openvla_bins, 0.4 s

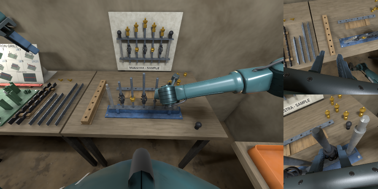R 135 9 595, 21 3 98, 96 18 -21, 33. L -376 -154 370, 19 39 90, 90 31 -32, 33. Base. Head 0 43. Camera 563, 0 -73 -69

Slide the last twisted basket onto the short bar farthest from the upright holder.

128 139 139 128 128 128 0 128 128 128 128 128 128 78 128 128 128 128 128
